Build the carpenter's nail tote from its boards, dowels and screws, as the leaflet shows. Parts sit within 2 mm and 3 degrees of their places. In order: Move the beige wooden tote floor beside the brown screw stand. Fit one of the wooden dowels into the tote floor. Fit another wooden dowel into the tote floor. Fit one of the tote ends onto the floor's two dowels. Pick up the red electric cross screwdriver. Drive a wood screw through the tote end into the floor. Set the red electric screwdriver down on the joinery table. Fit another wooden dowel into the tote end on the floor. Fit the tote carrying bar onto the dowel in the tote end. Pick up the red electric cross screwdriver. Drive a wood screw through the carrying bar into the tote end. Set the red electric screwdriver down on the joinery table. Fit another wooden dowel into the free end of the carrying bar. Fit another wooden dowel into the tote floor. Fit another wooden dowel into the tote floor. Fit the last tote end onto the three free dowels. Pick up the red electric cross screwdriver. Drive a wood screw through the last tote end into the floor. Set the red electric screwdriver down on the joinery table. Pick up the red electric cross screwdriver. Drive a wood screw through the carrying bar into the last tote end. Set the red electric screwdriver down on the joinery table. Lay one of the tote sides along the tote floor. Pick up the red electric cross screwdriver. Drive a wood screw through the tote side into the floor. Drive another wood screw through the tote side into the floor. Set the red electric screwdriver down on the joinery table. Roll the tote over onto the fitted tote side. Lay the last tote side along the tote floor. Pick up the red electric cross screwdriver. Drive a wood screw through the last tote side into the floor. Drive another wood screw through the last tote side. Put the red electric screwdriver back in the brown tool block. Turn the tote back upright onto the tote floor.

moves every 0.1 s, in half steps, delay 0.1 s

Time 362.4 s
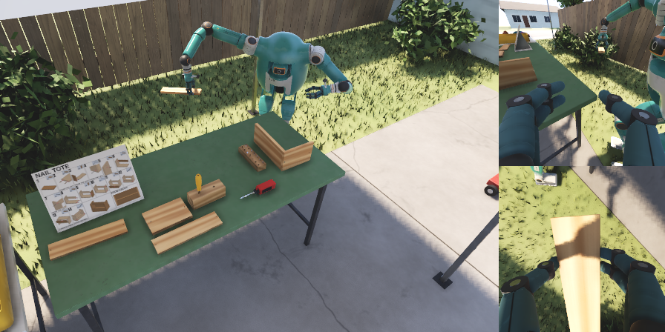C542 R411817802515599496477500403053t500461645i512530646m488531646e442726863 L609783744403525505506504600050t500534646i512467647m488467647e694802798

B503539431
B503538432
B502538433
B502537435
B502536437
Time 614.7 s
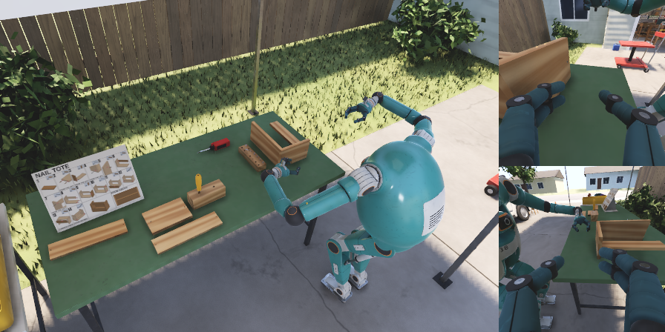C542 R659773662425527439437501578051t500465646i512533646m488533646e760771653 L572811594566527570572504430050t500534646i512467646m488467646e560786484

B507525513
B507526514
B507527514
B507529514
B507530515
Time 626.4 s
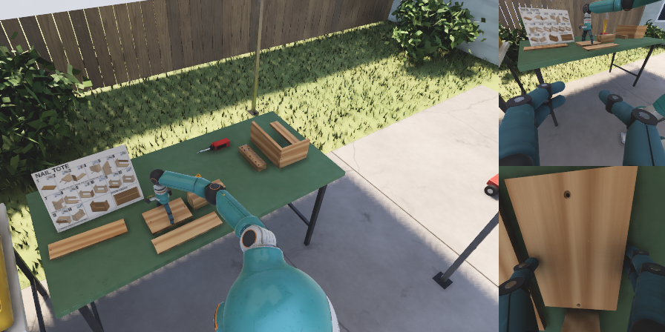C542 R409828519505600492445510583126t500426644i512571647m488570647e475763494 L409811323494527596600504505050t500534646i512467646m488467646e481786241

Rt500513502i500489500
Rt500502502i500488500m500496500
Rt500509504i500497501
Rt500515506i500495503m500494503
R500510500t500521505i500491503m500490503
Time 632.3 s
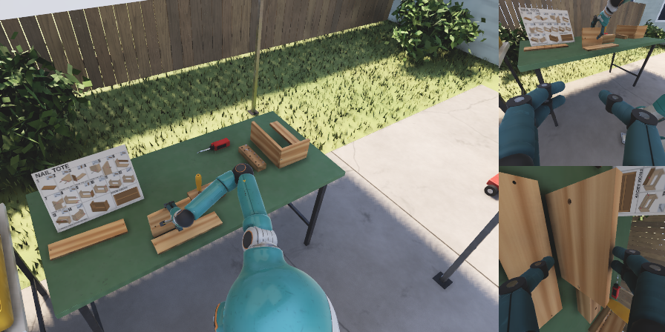C542 R424805496464575555458434563087t500450646i512554647m488553647e504741506 L409811323494527596600504505050t500534646i512467646m488467646e481786241

R496508511465500478500
R496512511466500476500
R496514510466500476500
R497518508464502476500
R499522508462502475500
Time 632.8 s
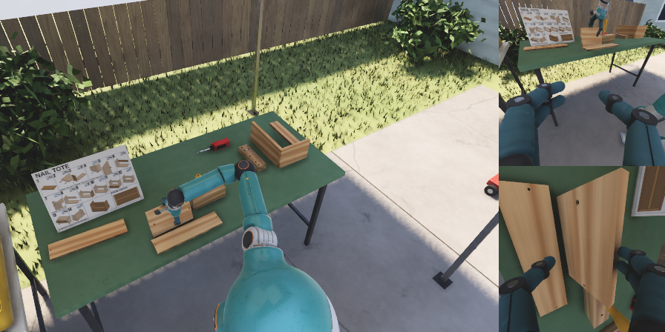C542 R422803499479592532449462577093t500451646i512561645m488561645e504738506 L409811323494527596600504505050t500534646i512467646m488467646e481786241

R499526508462500473500
R501530506462500471500
R503532505462500471500
R506534501464500474500
R502518500476500484500
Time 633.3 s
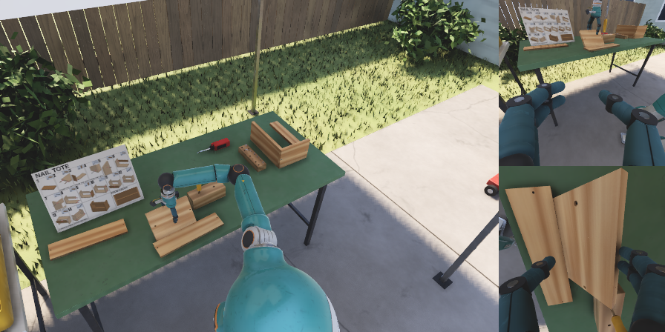C542 R421807500498600503445496583085t500451646i512553647m488553647e497746505 L408811323494527596600504505050t500534646i512467646m488467646e481786241

Rt500503499i500493500m500493500
Rt500505500i500494500m500494500
Rt500501500
Rt500500499i500495500m500495500
Rt500501500i500495500m500495500
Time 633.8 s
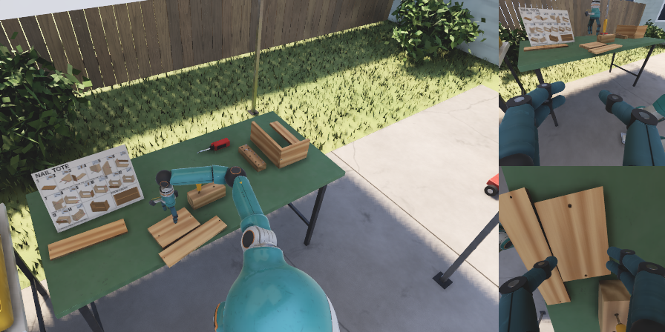C542 R421807500501600499445501583074t500453646i512544647m488544647e496747505 L408811323494527596600504505050t500534646i512467646m488467646e481786241

Ri500495500m500495500
Rt500503500i500495500m500495500
Rt500504500i500495500m500495500
Rt500504500i500495500m500495500
Rt500505500i500495500m500495500
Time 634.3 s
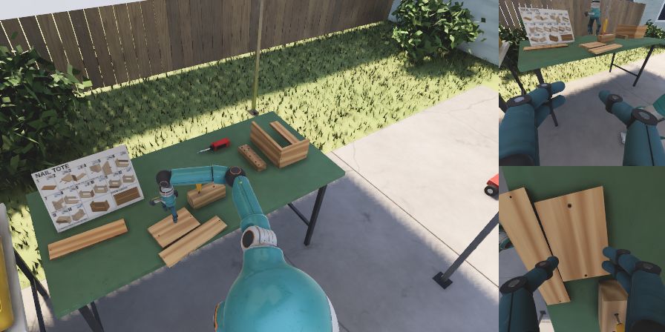C542 R421807500501600499445501583062t500458646i512537647m488537647e496747505 L408811323494527596600504505050t500534646i512467646m488467646e481786241

Rt500505500i500495500m500495500
Rt500505500i500495500m500495500
Rt500505500i500495500m500495500
Rt500505500i500495500m500495500
Rt500505500i500494500m500494500
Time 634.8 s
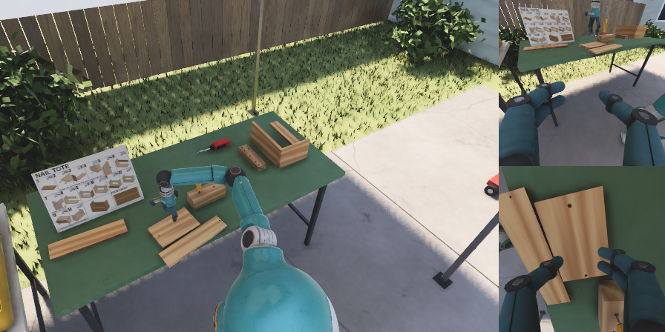C542 R421807500501600500445501583048t500465646i512530647m488530647e496747505 L408811323494527596600504505050t500534646i512467646m488467646e481786241

Rt500506500i500494500m500494500
Rt500506500i500494500m500494500
Rt500506500i500494500m500494500
Rt500506500i500494500m500494500
Rt500506500i500494500m500494500
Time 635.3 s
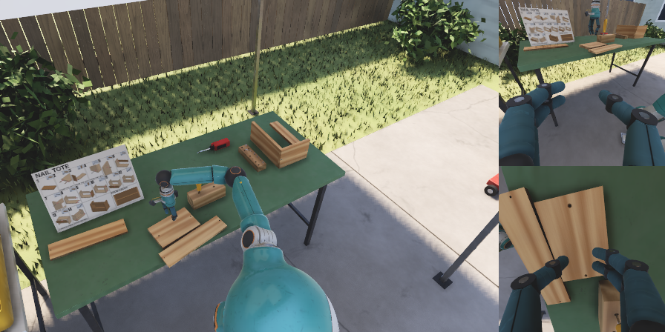C542 R421807500501600500445501583031t500473646i512522647m488521647e496747505 L408811323494527596600504505050t500534646i512467646m488467646e481786241

Rt500506500i500494500m500494500
Rt500506500i500494500m500494500
Rt500506500i500494500m500494500
Rt500506500i500494500m500494500
Rt500506500i500494500m500494500
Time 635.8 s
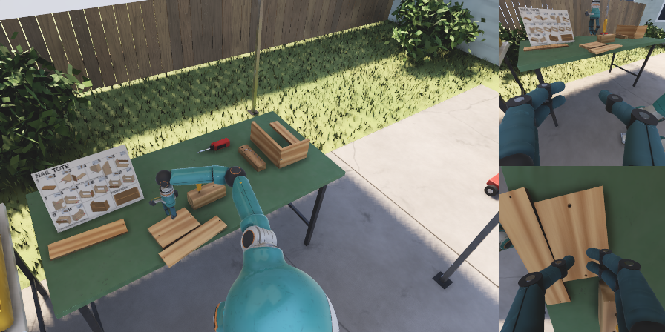C542 R421807500501600500445501583014t500482646i512513647m488513647e496747505 L408811323494527596600504505050t500534646i512467646m488467646e481786241

Rt500506500i500494500m500494500
Rt500506500i500494500m500494500
Rt500506500i500494500m500495500
Rt500506499i500496499m500496499
Rt500503499i500497499m500497499
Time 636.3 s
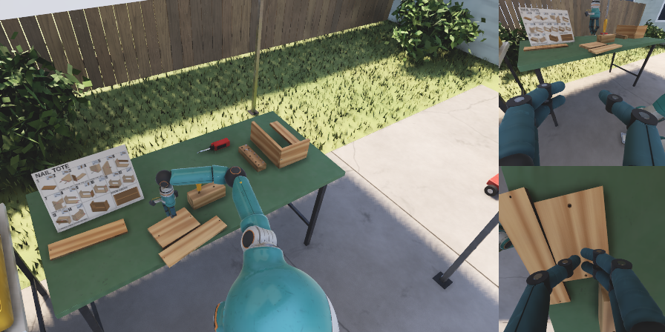C542 R421807500501600500445501583000t500491646i512505647m488505647e496747505 L408811323494527596600504505050t500534646i512467646m488467646e481786241

Rt500514493i500488494m500488494
Rt500523486i500481490m500481490
Rt500526483i500478488m500479488
R502504498t500521486i500483490m500483490
R508512491t500508494i500495496m500495496
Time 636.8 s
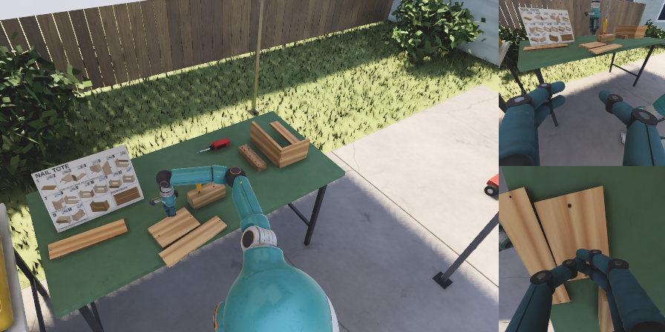C542 R421807500501600500445501583000t500498643i512500645m488500645e496747505 L408811323494527596600504505050t500534646i512467646m488467646e481786241

R515520484t500491501i500511501m500511501
R520528479t500483502i500519502m500519502
R520530475t500484503
R518526479
R512518488
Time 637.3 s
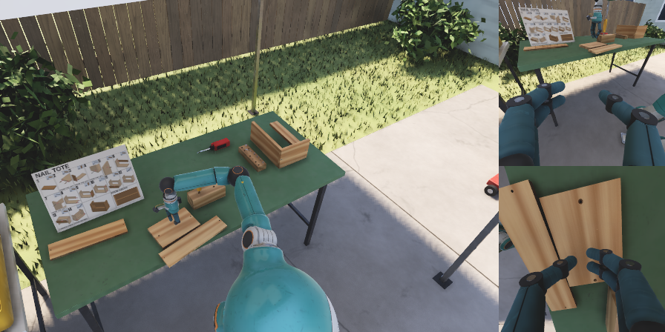C542 R426814495501600500445501583019t500481645i512518647m488518647e499746506 L408811323494527596600504505050t500534646i512467646m488467646e481786241

R505508495m500501500
hold
Rt500501500i500499500m500499500
hold
R500506500
R500524500
R502538500
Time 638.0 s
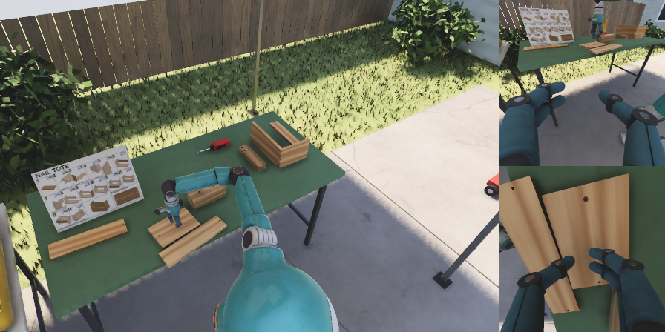C542 R427816494501600499445501583020t500481645i512518647m488518647e500747506 L408811323494527596600504505050t500534646i512467646m488467646e481786241

R502542500
R500540500
R500532498
R500522502
R497518506
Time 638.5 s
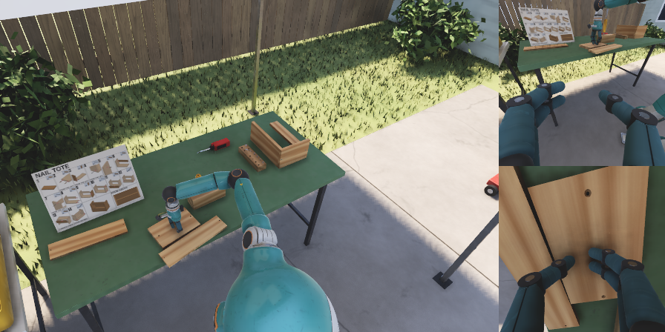C542 R427825494500600500445501583019t500481645i512517646m488517646e499751506 L408811323494527596600504505050t500534646i512467646m488467646e481786241

R492520511
R487522518i500502501m500502501
R482522523i500503501m500503501
R480522525i500501500m500501500e483512495
R481522527t500508498i500497499m500497499
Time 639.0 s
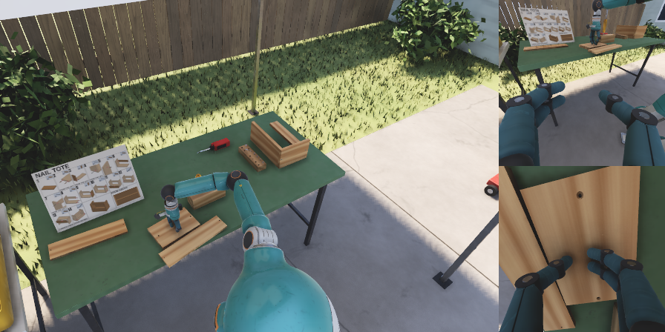C542 R424825497501600498445502583022t500477645i512515646m488516646e496753505 L409811323494527596600504505050t500534646i512467646m488467646e481786241

R481522527t500514496i500493498m500493498
R481522527t500519493i500490496m500490496
R481520527i500493497
R481516525t500507498i500499500m500499500
R480512525t500499502i500503503m500503503
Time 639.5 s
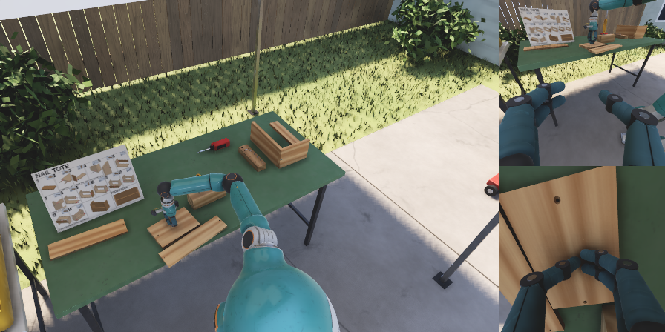C542 R419826502501600498445502583000t500491640i512505641m488505642e492756503 L409811323494527596600504505050t500534646i512467646m488467646e481786241

R480512525t500495504i500506504m500506504
R481514525
R486510520t500495503i500506503m500506503
R492502513t500497502i500505502m500505502
R495490507
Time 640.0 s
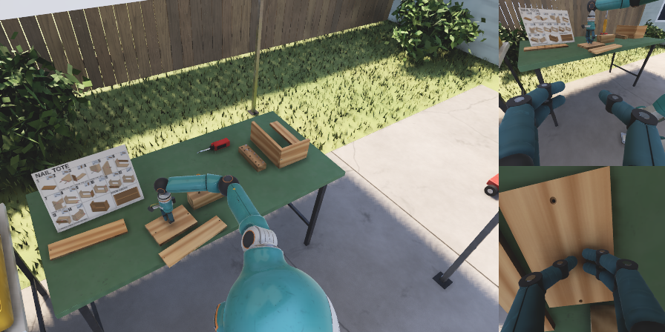C542 R415825507501600499445502583010t500483644i512510645m488510645e488758502 L409811323494527596600504505050t500534646i512467646m488467646e481786241

R497472504t500499500i500503501m500503501
R498456502t500499501i500506501m500506501
R500454500t500498501i500506501
R500464500
R498482500m500502500
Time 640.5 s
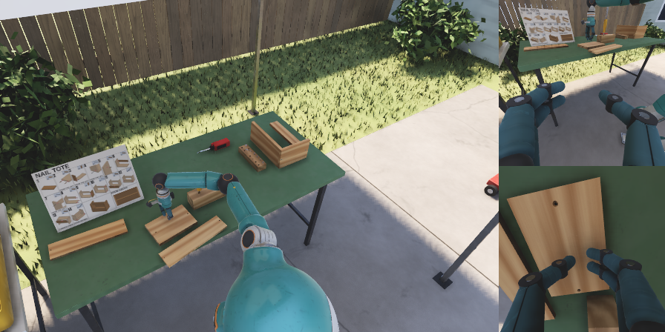C542 R414817508501600499445501583018t500481646i512517646m488517646e489754502 L408811323494527596600504505050t500534646i512467646m488467646e481786241

R500496500
hold
hold
R510512490
R520522477
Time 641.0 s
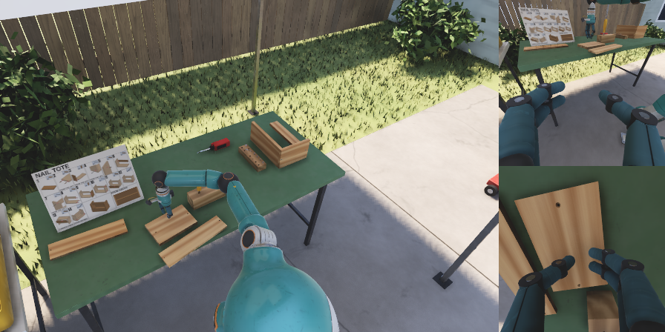C542 R415816507501600500445501583020t500481646i512518647m488518646e489753503 L408811323494527596600504505050t500534646i512467646m488467646e481786241

R525528470
R525528470
R525528470
R523528473
R515526484
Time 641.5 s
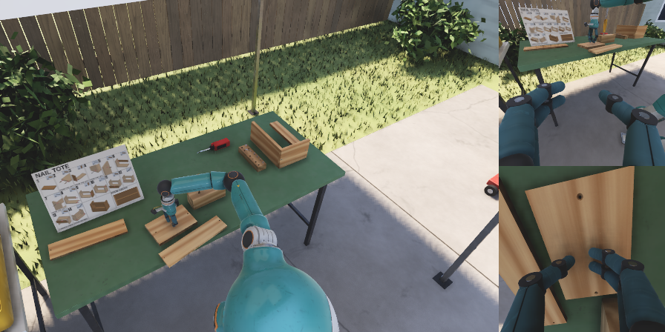C542 R422824499501600500445501583020t500481646i512518647m488518646e495753505 L408811323494527596600504505050t500534646i512467646m488467646e481786241

R505522495
R497518504
R492522509
R487522516
R482522521m500501501
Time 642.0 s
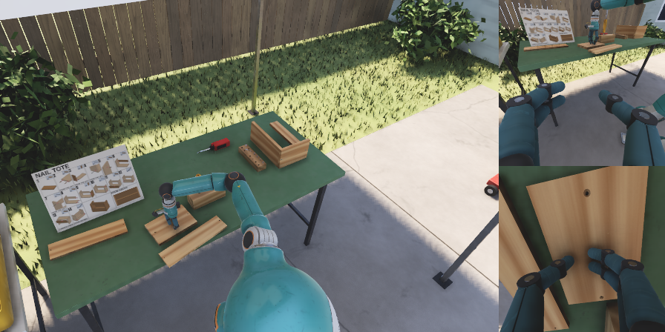C542 R421825500501600499445502583023t500477646i512517646m488517646e494755504 L409811323494527596600504505050t500534646i512467646m488467646e481786241

R480522525t500504500
R479522527i500502501
R481522527t500507499m500503501
R481524527t500508499i500503501
R481524527t500509499
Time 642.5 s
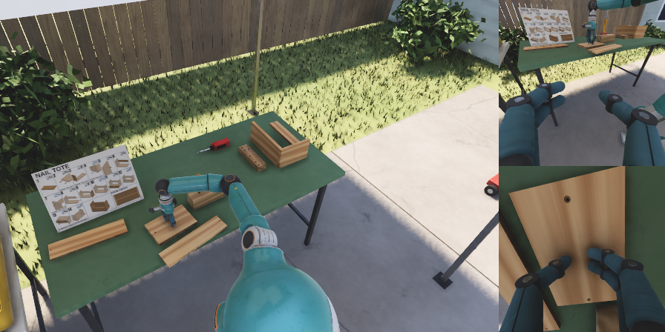C542 R416825505501600498445502583022t500477646i512516646m488516646e490757503 L409811323494527596600504505050t500534646i512467646m488467646e481786241

R479524527m500504501
R481524527t500508498i500504501m500505501
R481524527t500507499i500504502
R481522527t500506499i500505502m500506502
R481520525i500506502
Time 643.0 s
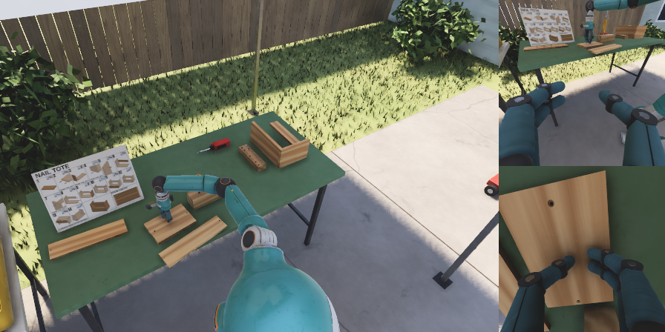C542 R411825510501600498445502583019t500481646i512516646m488517646e484760500 L409811323494527596600504505050t500534646i512467646m488467646e481786241

R489512518i500507502
R494500511m500506502
R497482508i500506503
R500464502t500499500i500505502
R500454500t500496501i500499500m500498500e499472504
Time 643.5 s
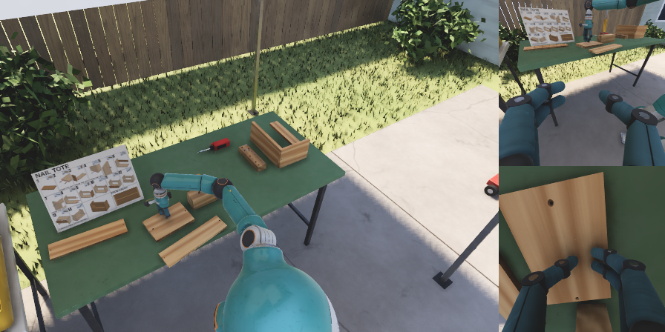C542 R410821513501600499445501583020t500486645i512522648m488522648e483758500 L408811323494527596600504505050t500534646i512467646m488467646e481786241

R500458500t500495501i500496498m500496499
R498476500
R500492500
R500500500
Ri500499500
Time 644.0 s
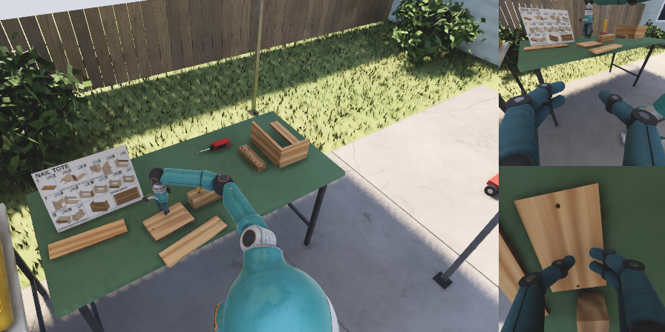C542 R410815512501600500445501583021t500481646i512519647m488519647e483755500 L408811323494527596600504505050t500534646i512467646m488467646e481786241

hold
hold
R519502493500498500500t500491500i500508500m500508500
R541500485500496500500t500483500i500517500m500516500
R565498477500494500500t500476500i500524500m500523500
R582500469498492500500t500474500i500527500m500527500
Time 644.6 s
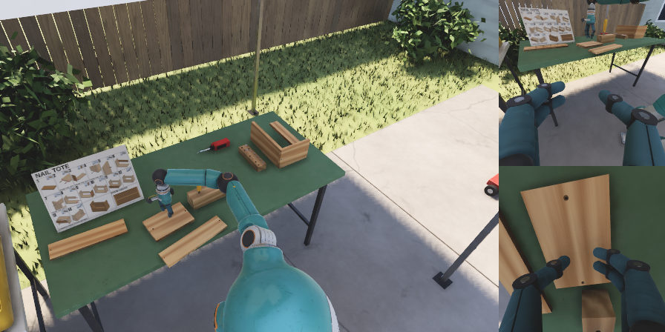C542 R418815510501600500443500582049t500466646i512532647m488532647e492751504 L408811323494527596600504505050t500534646i512467646m488467646e481786241

R594500463498490500500t500473500i500528500m500528500
R598498462498490500500t500479499i500522499m500522499
R600498460498490500500t500487499i500513499
R598500460498490500500
R596500462498490500500
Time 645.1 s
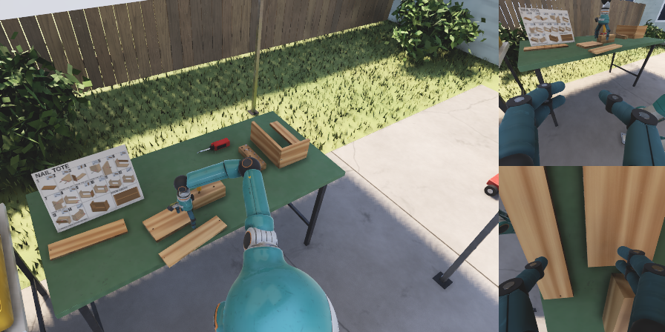C542 R444815500500600500435501576107t500438645i512561647m488561647e513728505 L408811323494527596600504505050t500534646i512467646m488467646e481786241

R587498466498492500500
R569498473498494500500e527434470
R548500482498496500500
R524502492
hold
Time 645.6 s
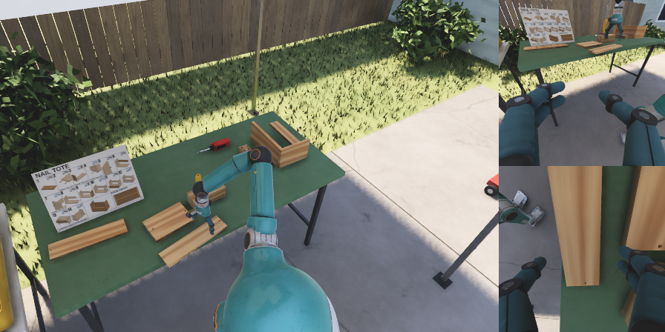C542 R461815493500600499432501573108t500437645i512562646m488562646e519711498 L409811323494527596600504505050t500534646i512467646m488467646e481786241

hold
hold
hold
R500512500
R500528500
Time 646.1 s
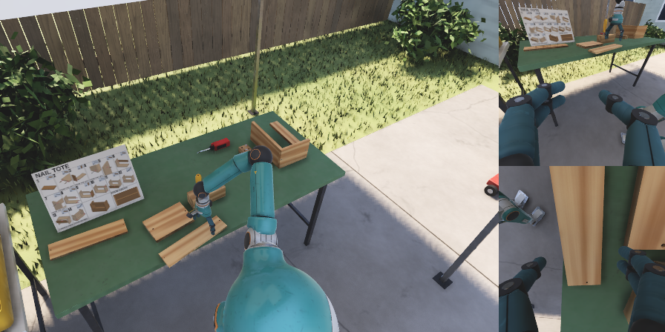C542 R461816493500600499432501573108t500437645i512562646m488562646e519712498 L408811323494527596600504505050t500534646i512467646m488467646e481786241

R500538500
R500540500
R500538500
R500536500502500500500
R502532498
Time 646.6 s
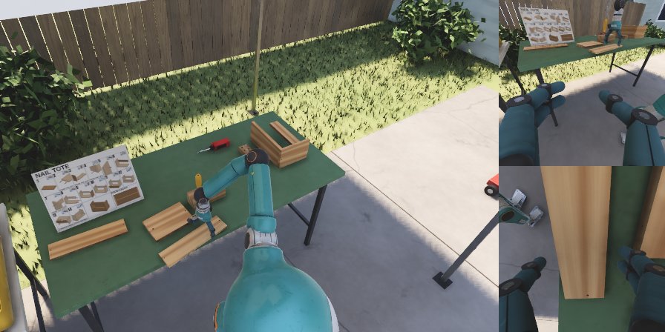C542 R461826493501600499432501573108t500437645i512562646m488562646e516719502 L408811323494527596600504505050t500534646i512467646m488467646e481786241

R502528498
R500516500
hold
hold
Rt500506500i500495500m500495500
Rt500514500i500487500m500487500
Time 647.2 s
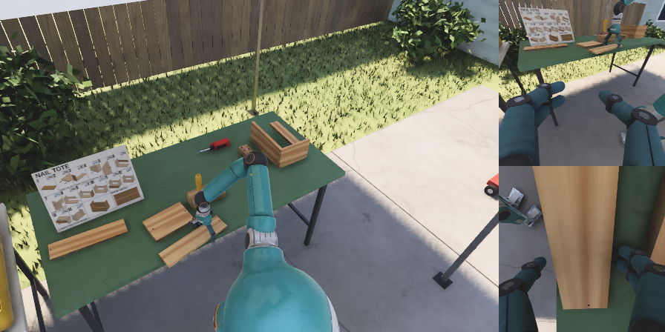C542 R461830493500600499432501573108t500437645i512562646m488562646e516722503 L408811323494527596600504505050t500534646i512467646m488467646e481786241

Rm500487500
Ri500487500m500487500
Ri500487500m500488500
Rt500495501i500498501m500498501
Rt500507501i500493501m500492501
